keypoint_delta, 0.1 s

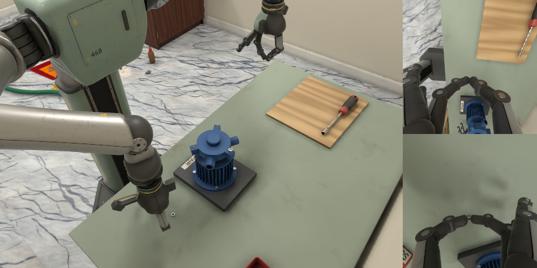R -145 722 382, 1 100 -1, -45 1 89, 4, tips 0 -13 129, 23 91 138, 0 9 130, -23 88 140. L 182 529 830, 1 100 0, 75 -1 -66, 0, tips 0 7 144, 23 -91 138, 0 -7 146, -23 -91 138. Base. Camera 761, -4 73 68, 100 5 0

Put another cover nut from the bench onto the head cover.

R499447501499499503503499495t500504498i500499501m500495498r500494503 L500500500t500498499i500500500m500504498r500500499 B500500500
